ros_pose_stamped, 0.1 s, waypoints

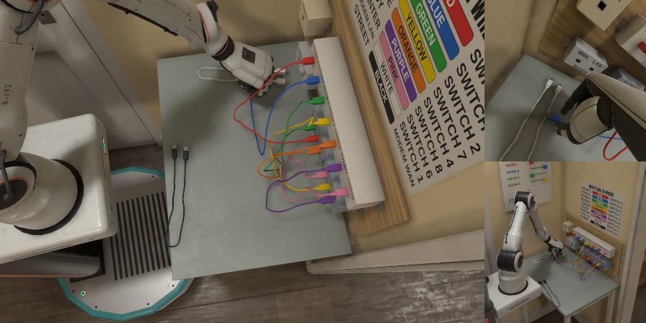R 603 259 37, -3 1 -100, 94 -34 -3, 8, tips 21 45 177, 22 88 178, 9 62 106, -14 57 94, -30 56 85. Camera 451 -270 920, 7 32 -95, 97 -24 -1
pose: {position: {x: 0.6028, y: 0.2591, z: 0.0370}, orientation: {x: -0.819, y: -0.573, z: 0.008, w: 0.012}}
gripper: {position: 0.0082}
thumb: {thumb_x: 0.0213, thumb_y: 0.0453, thumb_z: 0.1767}
index: {index_x: 0.0225, index_y: 0.0876, index_z: 0.1784}
middle: {middle_x: 0.0087, middle_y: 0.0621, middle_z: 0.1056}
ring: {ring_x: -0.0140, ring_y: 0.0569, ring_z: 0.0937}
little: {little_x: -0.0305, little_y: 0.0555, little_z: 0.0847}

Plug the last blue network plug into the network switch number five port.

pose: {position: {x: 0.6035, y: 0.2625, z: 0.0369}, orientation: {x: -0.819, y: -0.573, z: 0.008, w: 0.012}}
gripper: {position: 0.0084}
thumb: {thumb_x: 0.0212, thumb_y: 0.0452, thumb_z: 0.1767}
index: {index_x: 0.0232, index_y: 0.0881, index_z: 0.1784}
middle: {middle_x: 0.0086, middle_y: 0.0620, middle_z: 0.1056}
ring: {ring_x: -0.0143, ring_y: 0.0569, ring_z: 0.0930}
little: {little_x: -0.0302, little_y: 0.0556, little_z: 0.0848}
